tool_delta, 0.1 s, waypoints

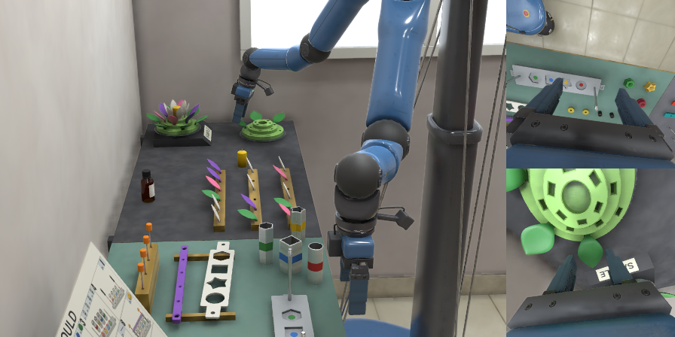R -62 841 2388, -25 97 7, -24 1 -97, 53. L 166 700 1052, 0 100 0, 2 0 -100, 94. Base. Camera 1729, -1 40 92, 100 1 0

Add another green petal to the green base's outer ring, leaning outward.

R489502455500500500504 L500500500 B500500500
